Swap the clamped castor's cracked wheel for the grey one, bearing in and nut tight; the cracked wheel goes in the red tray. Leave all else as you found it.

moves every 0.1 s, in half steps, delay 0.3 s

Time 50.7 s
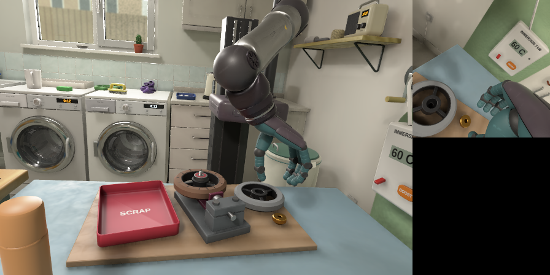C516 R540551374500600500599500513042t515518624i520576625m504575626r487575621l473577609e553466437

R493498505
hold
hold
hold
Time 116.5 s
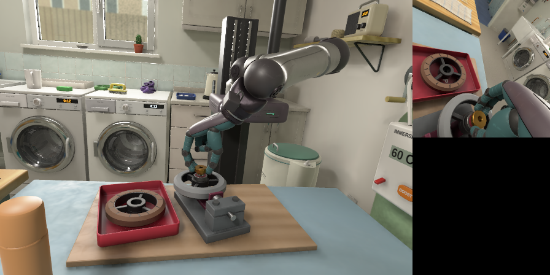C516 R503556387500600499413501550022t514528624i524565625m506565625r490541562l479540556e587489441

R499500504501646496500r500501497l500500498e344470464
R497498503500646497500e345442481
R499498502500646497500e354426496
R499496502500646497500r499501498l500501499e376424510
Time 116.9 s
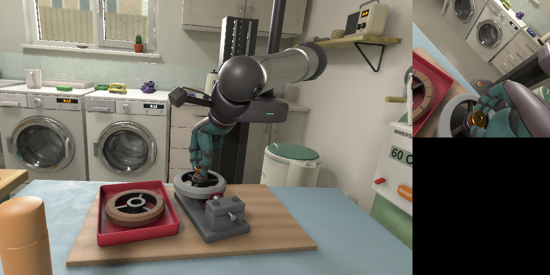C516 R503556387499600499475501597022t515528624i523565625m506565625r490541559l479540553e566493431

R500496500500646497500e399422519
R500498500498646496500
R501498498498646496500
R501498498497648497500
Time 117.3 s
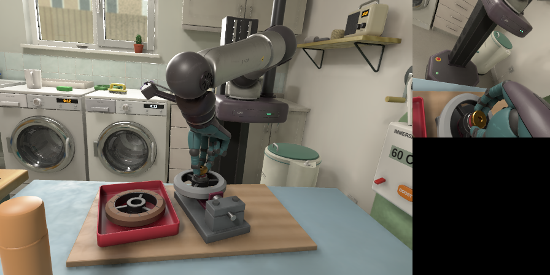C516 R503556387498600500552501586022t514527624i523564625m506564625r490542557l479541552e544483429

R501498498498648499500
R500498500498648499500
R498498499498646499500
R498498499498646499500
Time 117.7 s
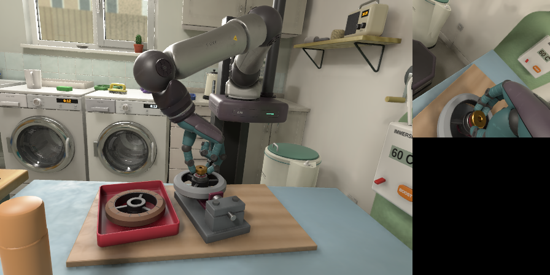C516 R503556387499600500597501523022t515528624i523565625m506565625r490542556l478541551e536472433

R498498499498644499500
R500498500500644500500
R499498502499644502500
R499498502499644502500
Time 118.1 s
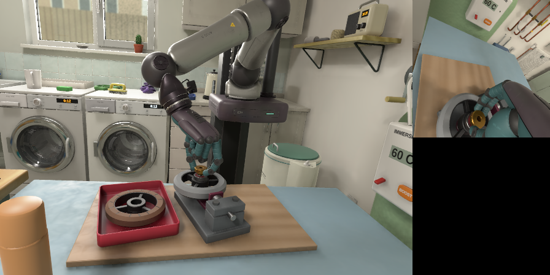C516 R503556387500600500584500446022t516527624i523565625m507564625r490542556l478541551e543461438

R497498503499642502500t499515496m500495498r500501500e613482547
R497498503499636502500e617502542
R499498502499620502500
R499498502499602502500e587522524
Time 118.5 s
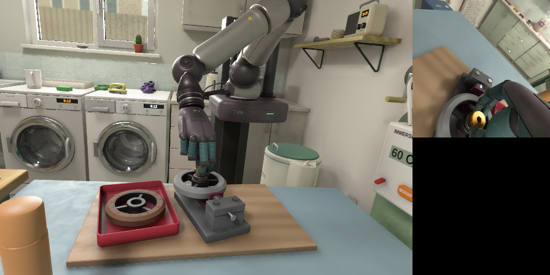C516 R503556387500600501521501402022t516526624i523564625m506563625r490542556l478541551e557453445

R497498500497574503500
R497498500497546503500
Rt501511498i500496499m499494498
Rt501508498i500497499m499495498
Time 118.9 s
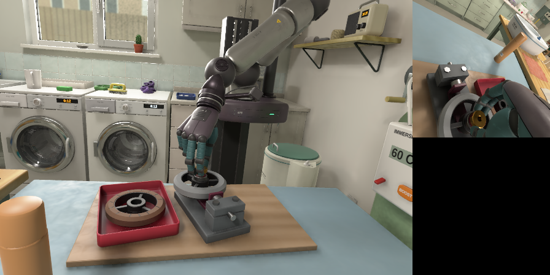C516 R503556387501600501454501411022t514528624i523565625m507565625r490543556l478541551e573453451

Rt501510498
R497498500t501512497m500494498
Rt501513497i499496499
Rt501514497
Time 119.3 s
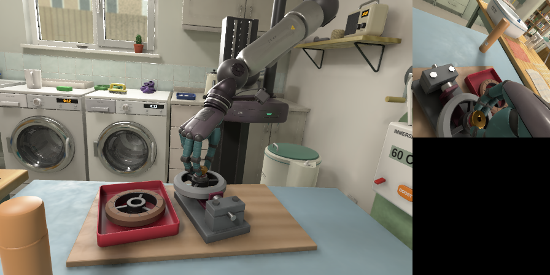C516 R503556387500600500437500422022t515527624i524564625m506564625r490543556l478541551e578456452

R497498500500496500500t500507499i500498500m500497499
R497498500500490500500t500499500i501500500m499500500
R497500500501472498500t500498500i500502500m500502500e470484495
R499500502501450498500t500496500i500505500m500504500e455482491
R499500502500420500500m500504500
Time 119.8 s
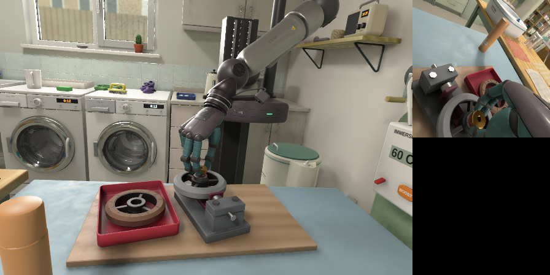C516 R503556387499600500437499422023t515527625i524564625m506564625r490543556l478541551e579456452

R500498500498392499500m500504500e419494468
R500496497497372500500r500498504l500499504
R500496497497360500500i500501500r500499504l500499503
R500496500498354499500m500501500r500499507l501497504
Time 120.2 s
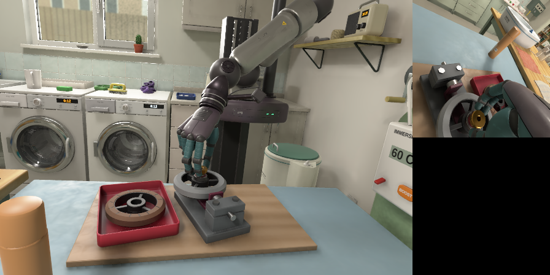C516 R503556387500600501456501410031t515523625i524569625m506568625r490543556l478541551e573453451

R500498503498354499500i500501500r500499505l501499504
R498498506500354497500t500501500r500499504l501500504e400550451
R499498507500354497500l500500502
R499500507503354497500l500500501
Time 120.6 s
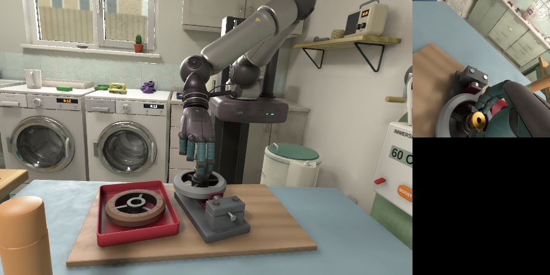C516 R503556386499600501526501403033t515522625i524570625m506570625r490541561l478540555e558454444

R499500507501354498500
R499500507501354498500r500500501
R498498506501354498500l500500501
R498498506503354500500
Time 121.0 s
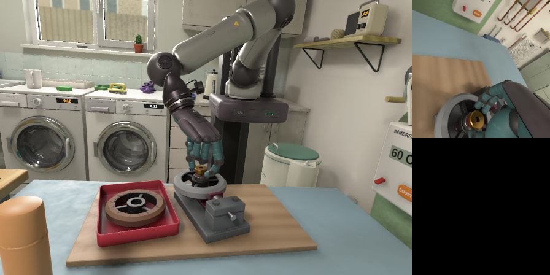C516 R503556386499600499587501451033t515523625i524571625m506571625r490540565l479539559e543462437

R499498504503354500500
R499498504503356500500
R500498503502356501500
R500500500502356501500
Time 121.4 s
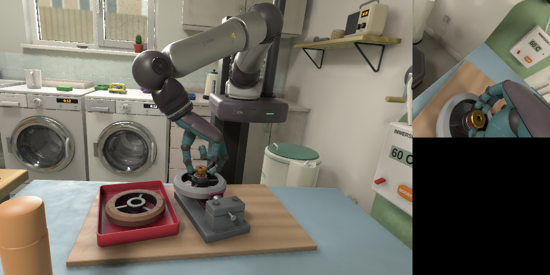C516 R503556387499600499596501529033t515523625i524571625m506571625r490540566l478539559e537473432

R500498500502354501500e592520500
R500498500502354501500
R500498503503354500500e639510522
R500498503502354501500e663526531
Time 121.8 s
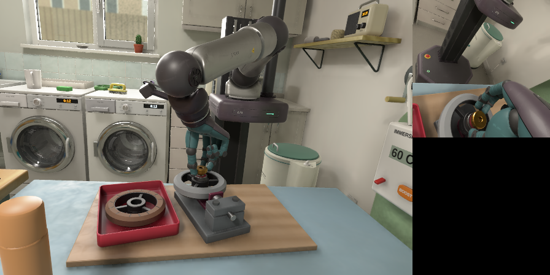C516 R503556387500600499546501589033t515523625i524571625m506571625r490540566l478539560e542480430

R500498503502354501500e677544546
R499494502500354503500e671542559
R497492500499354502500
R497492500497354503500e616478573
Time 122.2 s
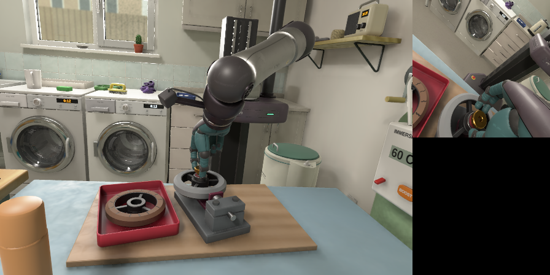C516 R503557387501600499469501595033t515523625i524571625m506571625r490540566l478539560e562481432

R497492500497354503500e586452571
R497494503497364503500
R497494503498382506500
R496496505496412505500
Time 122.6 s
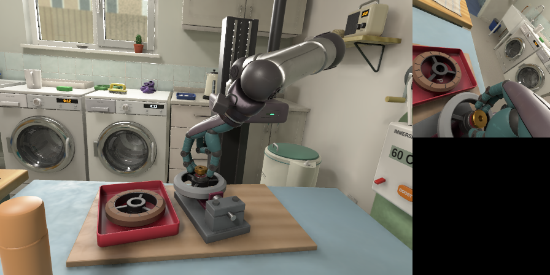C516 R503557387502600500410502544033t515523625i524571625m506571625r490540566l478539560e585484442

R497498503497448503500
hold
R499498502499492502500
hold
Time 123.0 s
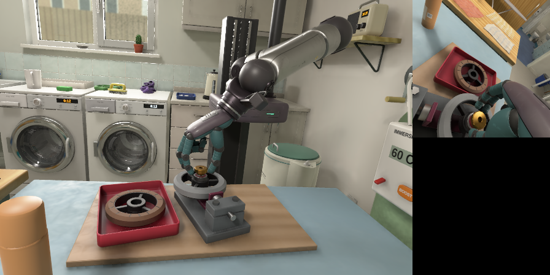C516 R503556387501600501402501478033t515523625i524571625m506571625r490540566l478539560e590471450

hold
hold
Rt500506500i500496500m500495500
R497500503500504500500
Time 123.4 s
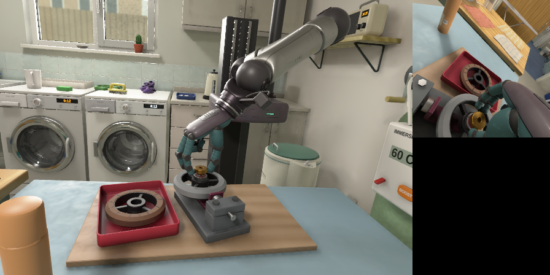C516 R503556387499600500405500468033t515523625i524571625m506571625r490540566l478539560e589467451

R497500503500508500500t500506500i500496500m500495500
R497500503500518500500t500500499i500496500m500496500
R497500503498538499500t500504499i499500500m500499500
R497500503498564499500t501510498i499498500m500498499r500500499l501500499
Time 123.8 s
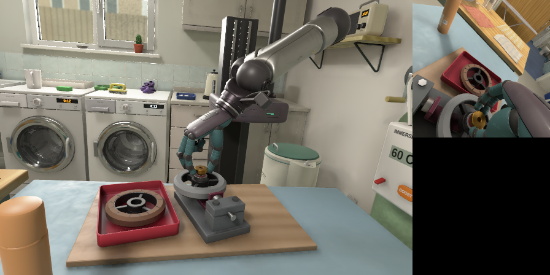C516 R503556387499600500405500469026t515526625i524567625m506566625r490540566l478539560e589467451

R499500502498594499500t501516496i499496499m500496498r500500497l501500497
R499500502500618500500t502516496i499494498m500495498
R496500502502634501500t502516496i499493498m500493498r500500497l501500497
R497498503502642501500r500500497
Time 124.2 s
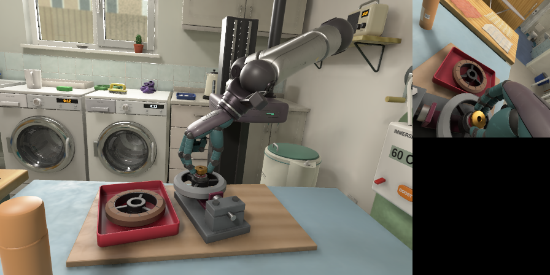C516 R503556387500600499400500491023t515527625i523566625m506565625r490540565l479539559e592474450

R497498503500646500500l501501498
R497500503501646498500m500493497r500500497l500500498
R497500503501646498500
R499500504501646498500r500501497l500500498e350502448
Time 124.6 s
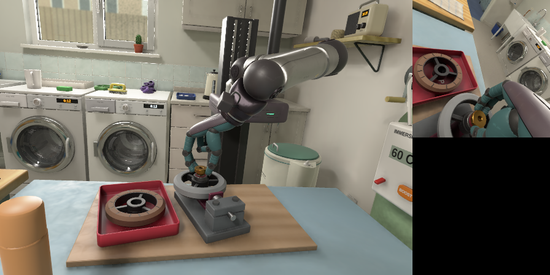C516 R503556387500600499419500558022t514528624i523565625m506565625r490540561l479539555e587489441

R499500504501646498500e345474462
R497498503500646497500e347446479
R497498503500646497500t502515496r500501498l500501499e356430496
R497496503498648496500e374422508
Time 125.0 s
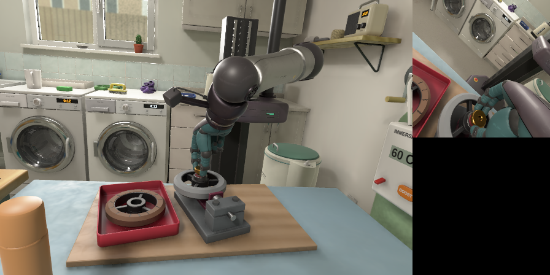C516 R503556387498600499485501599022t515528624i523565625m506565625r490541558l479539553e566493431

R500498503498648496500e397418519
R502498501498648496500t503515496r499502499l500501499
R502498501500646497500
R502498501500646497500
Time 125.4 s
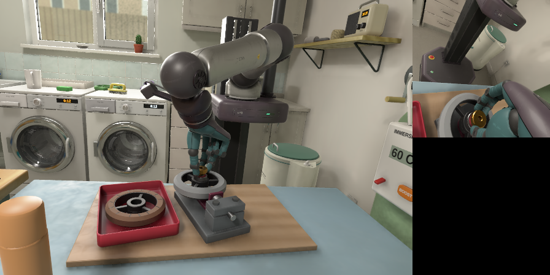C516 R503556387498600499560501580022t514528624i523565625m506565625r490542556l478540552e544483429

R500498500500648497500
R500498500498648499500
R500498500498648499500
R500498500497646500500
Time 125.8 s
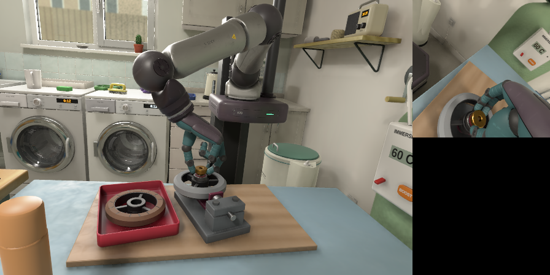C516 R503556387499600500599501514022t515528625i523565625m506565625r490543556l478541551e537472433

R500498500497646500500
R500498500497646500500
R499498502497646500500
R499498502497646500500t499516495m499496498
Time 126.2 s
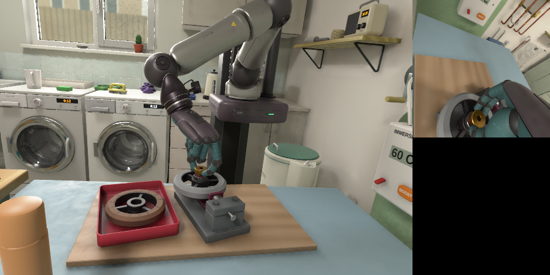C516 R503556387500600501579501438022t516528625i523565625m506564625r490543556l478541551e543461438

R499498502499642502500e611480545
R499498502499638502500e615498541
R499498502499620502500
R497498500499602502500e584518525
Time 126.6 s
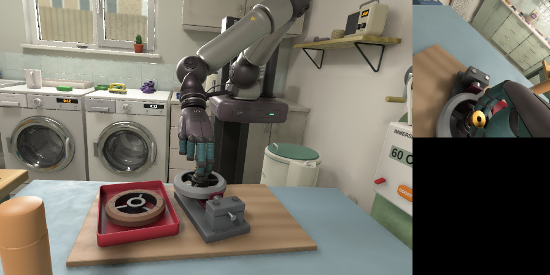C516 R503556387500600501511500401022t516527625i523564625m506563624r490543556l478541551e556453445

R497498500497574503500
R496498499497546503500
hold
hold
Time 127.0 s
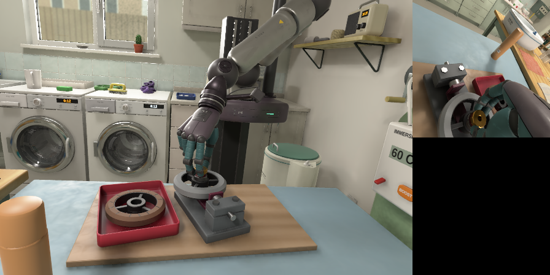C516 R503557387501600501449501414022t514528624i523565625m505565624r490543556l478541551e572452451

hold
hold
hold
R499500502
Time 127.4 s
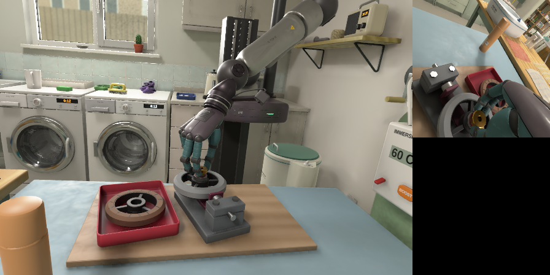C516 R503557387500600500437500422022t514528624i523565625m505565624r490543556l478541551e578455452

hold
hold
hold
Rt502515497m500494499
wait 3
R497500500500494500500t501511498i500495499m500496499
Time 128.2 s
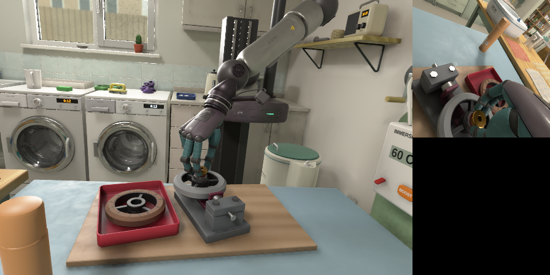C516 R503557387500600500437500422022t514528624i523565625m505565625r490543556l478541551e578455452

R497498500500484500500t500503500i500499500m500499500
R497500500500462500500t500499500i500501500m500501500e465486491
R497500500500436500500t500497500i500504500m500504500
R497500500500406500500t499495499i500506500m500506500e435496471
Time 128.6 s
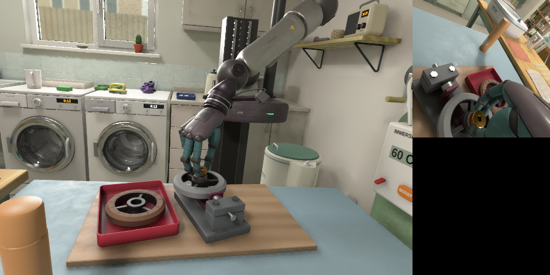C516 R503556387500600500438500421022t515527625i524565625m505564625r490543556l478541551e578455452

R498496499498380499500t500495499i500505500r500499502l501498503
R498496499497364500500t500498500i500502500m501503500r500498506l501498505
R500496500497356500500r500499504l500499504
R500496503498354499500t500501500r500499506l500500502e393536450
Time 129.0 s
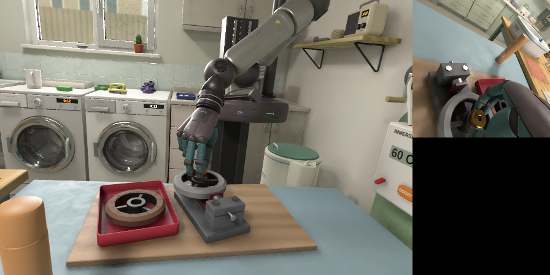C516 R503557387500600501469501405032t515523625i524570625m505569625r490543556l478541551e571453450

R499498504500354497500r500499505l500500502
R499498507501354498500r500498503
R499500507501354498500r500500502l501500502
R499498507501354498500
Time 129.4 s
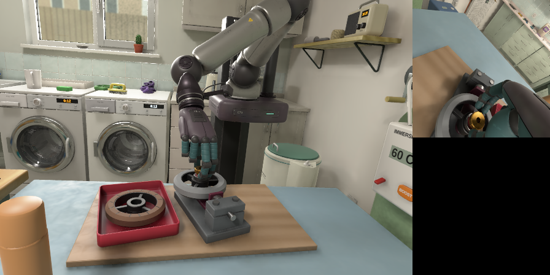C516 R503556386499600500545501410034t515522625i524571625m506571625r490541563l478540556e555455443

R498500506501354498500r500500501l500500502
R498500506503354500500l500500502
R498500506503354500500
R499498504503354500500
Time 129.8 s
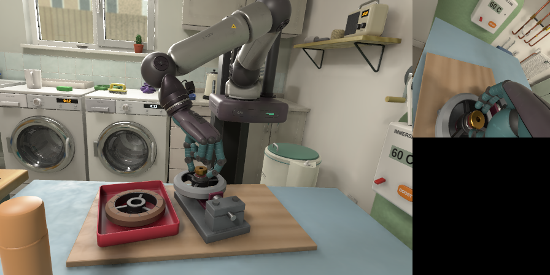C516 R503556387499600499595501470034t515522624i524571625m506571625r490540566l479539558e542464436

R499498504503354500500
R500498503503356500500
R500498503503356500500
R500498500500356500500e583528495
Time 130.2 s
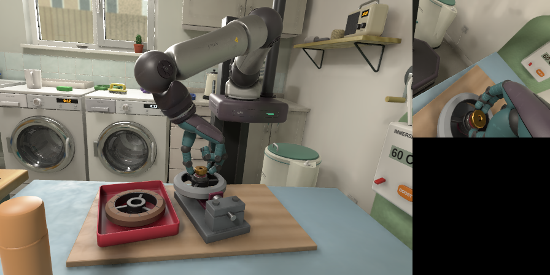C516 R503556387499600499588501548034t515522624i524571625m506571625r490540566l478539560e537474432

R500498500500356500500
R500498500502354501500
R500498503502354501500e644502528
R500498503502354501500e665522541
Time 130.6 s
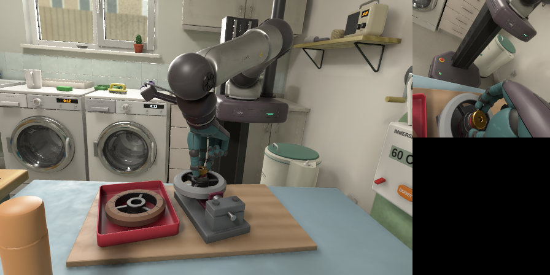C516 R502557387500600499528501596034t515522624i524571625m506571625r490540566l478539560e544481430

R500498503502354501500e676544553
R499494502500354503500e664536564
R497492500499354504500
R496492502497354503500e606476573
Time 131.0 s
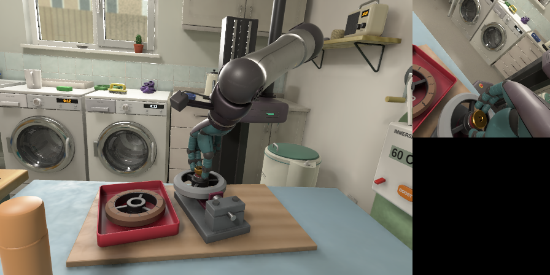C516 R503557387501600500451501587034t515522624i524571625m506571625r490540566l478539560e565481433

R496494502497356503500e568438568
R495494503497372503500
R497494503496394505500
R497496503496430505500
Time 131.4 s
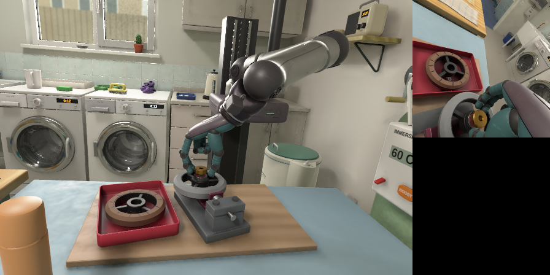C516 R503557387502600501403502526034t515522624i524571625m506571625r490540566l478539560e587483443

hold
hold
hold
hold
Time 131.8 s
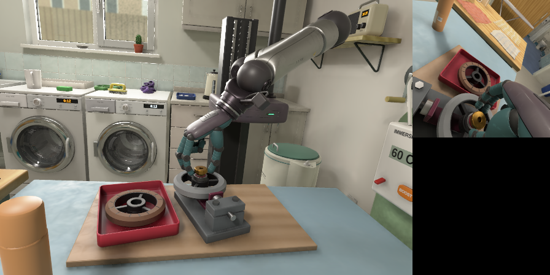C516 R503556387500600500404500471034t515522624i524571625m506571625r490540566l478539560e589469450

hold
Rt500505500i500495500m500495500
R497498503500504500500
R497498503500508500500t500505500i500495500m500495500
R497498503500518500500t500502500i500499500m500499500
